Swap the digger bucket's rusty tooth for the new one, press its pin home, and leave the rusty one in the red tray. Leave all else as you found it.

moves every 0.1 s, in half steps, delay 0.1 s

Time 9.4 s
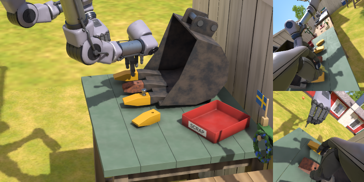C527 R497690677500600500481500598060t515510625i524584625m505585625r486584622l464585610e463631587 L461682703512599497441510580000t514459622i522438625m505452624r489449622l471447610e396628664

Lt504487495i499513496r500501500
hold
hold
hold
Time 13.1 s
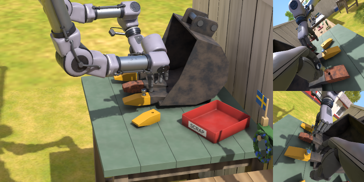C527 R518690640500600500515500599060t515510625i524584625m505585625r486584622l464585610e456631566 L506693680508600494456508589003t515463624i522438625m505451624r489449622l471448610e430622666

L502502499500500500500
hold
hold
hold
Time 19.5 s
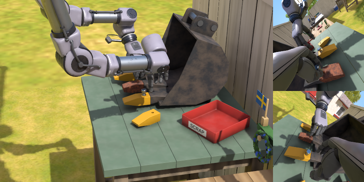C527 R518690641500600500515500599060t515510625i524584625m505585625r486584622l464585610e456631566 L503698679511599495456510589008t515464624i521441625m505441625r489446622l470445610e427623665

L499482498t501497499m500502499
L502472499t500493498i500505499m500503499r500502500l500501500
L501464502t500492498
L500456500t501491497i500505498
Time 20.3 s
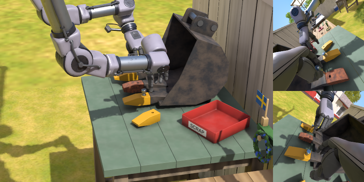C527 R518690641500600500515500599060t515510625i524584625m505585625r486584622l464585610e457631566 L503684679511599495456510589007t515464624i521442626m505442626r489448622l471446610e424626662

L500490500t502485495r500501500
Lt502484494i499510496m500507497
hold
Lt502482494i499511496m500508497 B500500501
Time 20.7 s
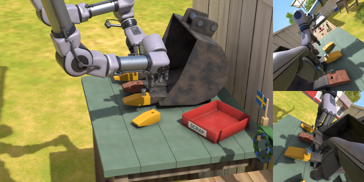C527 R518690641500600500515500599060t515510625i524584625m505585625r486584622l464585610e456631566 L503682679511599495456510589006t515464624i521442625m505442626r489449622l471447610e424626662

B500500509
B500500524
B500500542
B500500555
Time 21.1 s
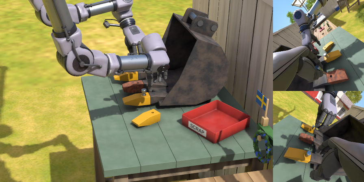C527 R516690645500600500511500599060t515510625i524584625m505585625r486584622l464585610e458631570 L500682683511599495452510587006t515463624i521442626m505443626r489449622l471447610e420626663

B500500565
B500500569
B500500565
Li499512495m500508495 B500500557
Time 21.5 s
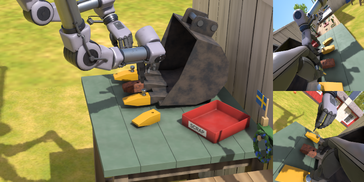C527 R507690664500600500494500600060t515510625i524584625m505585625r486584622l464585610e462631578 L484682698512599497438510578006t515463624i521442626m505443626r489449622l471447610e410626665

B500500547
B500500531
hold
hold
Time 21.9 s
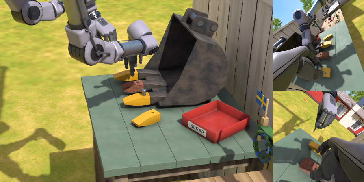C527 R497690677500600500480500598060t515510625i524584625m505585625r486584622l464585610e464631586 L470682708512599499428510569006t515463624i521443625m505442626r489449622l471447610e401626665

hold
R500530500r500498500l500498500 B500500501
R500562500t501510499i500495500m500497500
R499578498t500501500i500499500m500499500r500499500l500500499
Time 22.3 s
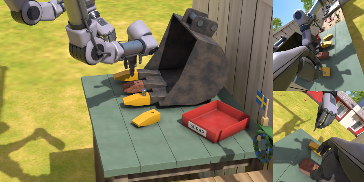C527 R496694677500600500480500598060t515510625i524584625m505585625r486584622l464584610e465631587 L469682708512599499428510568006t515463624i521443625m505442626r489449622l471447610e401626665

R500576497t501507500i500496500m500497500r500497500l500498500
R500558497t502525495i499486498m500491499r501494500l501495500
R500538500t500503500i500497500m500497500r500497500l501497500
R501518502i500497500m500496500r500496500l501496500
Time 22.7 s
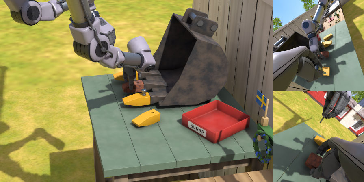C527 R496708677500600500480500598039t516523624i523575625m505578625r486579622l465580610e468630591 L469682708512599499428510568006t515463624i521443625m505442626r489449622l471447610e401626665

Ri500501501m500496501r500495500l501496500
R498500501l501495500
Rt500499500i500501500m500495500r500495500l501496500
Rm500494500r500495500l501496500
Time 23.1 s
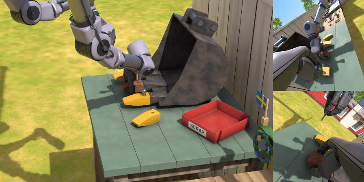C527 R496710677500600500480500598043t515517624i523576626m505574626r487574622l466575609e469629591 L469682708512599499428510568006t515463624i521443625m505442626r489449622l471447610e401626665

Rt501512498i499493499m500496499r500495500l501494500
Rt503535490i498481496m500491497r500495499
Rt506552476i498471491m500486494r501492498
Rt507553472i498472490m500483493r501490497l500496500 Lt503483493i499511496m500510495
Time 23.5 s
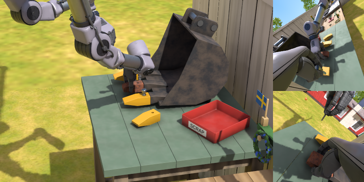C527 R496710677500600500480500598036t515521624i523572625m505572625r487572622l467571609e469629591 L469682708512599499428510568006t515463624i521443625m505442626r489449622l471447610e401626665

Rt507554471i497469489m500480493l500496500
R497500500i497469488l500496499
R478500495500500500500l500496499
R456500489t507554470l500496500
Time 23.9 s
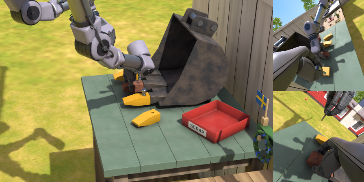C527 R496710677500600500479500598034t515522624i523571625m505571625r487571622l467570609e467630590 L469682708512599499428510568005t515463624i521443625m505443626r489449622l471447610e401626665

R440500486
R435496486
R443476487
R460450488
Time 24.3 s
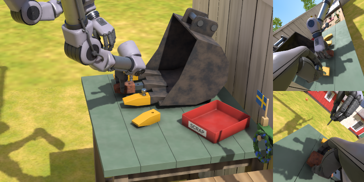C527 R484709674500600500479500598034t515522624i523571625m505571625r487571622l467570610e456632585 L469682708512599499428510568005t515463624i521443625m505443626r489449622l471447610e401626665

R490424485502508499500
R516414472500518500500l500496499
R538432452500526500500
R549460440500534500500l500496499
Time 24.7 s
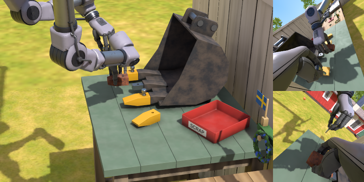C527 R482697671500600500485500599034t515522624i523571625m505571625r487571622l467570610e450633579 L469682708512599499428510568005t515463624i521443625m505443626r489449622l471447610e401626665

R554480433500538500500t507554469l499497500
R553482435500538500500l499497500
R557482434500536500500l499497500
R564484433500536500500l499496500
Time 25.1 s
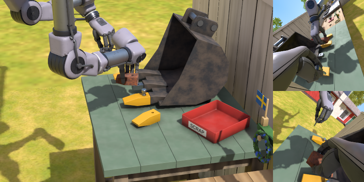C527 R492691657500600500512500599034t515522624i523571625m505571625r487571622l467570609e452634564 L469682708512599499428510568005t515463624i521443625m505443626r489449622l471447610e401626665

R576486431500536500500l499496500
R583490434500532500500l499496500
R590494436499528498500l499496500
R595498439499524498500l499496499
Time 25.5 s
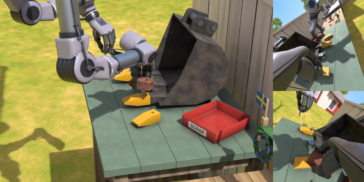C527 R510688641499600501539500592034t516522624i523571625m505571625r487571622l467569609e466630547 L469682708512599499428510568005t515463624i521443625m505443626r489449622l471447610e401626665

R600502448499520498500l499496499
R602504454499516498500l499496499
R601506457499512498500l499497500
R603508459500510500500l499497500
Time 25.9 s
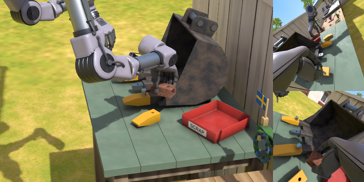C527 R530689630499600500551500586034t516522624i523571625m505571625r487571622l467569609e480625541 L469682708512599499428510568005t515463624i521443625m505443626r489449622l471447610e401626665

R606510459500510497500l499497500
R604508460500510497500l499497500
R603508459499510498500l499497500
R600508461499510498500l499497500
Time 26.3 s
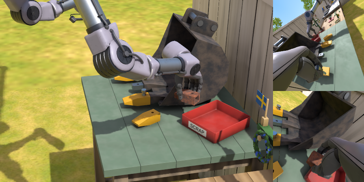C527 R552692621499600500557500582034t516522624i523571625m505571625r487571622l467569609e492620543 L469682708512599499428510568005t515463624i521443625m505443626r489449622l471447610e401626665

R583506469499508498500l499496500 Lt503484494m500510494
R565506476499506498500l499496500
R542502485500504497500l498496500
R525500490l498496499
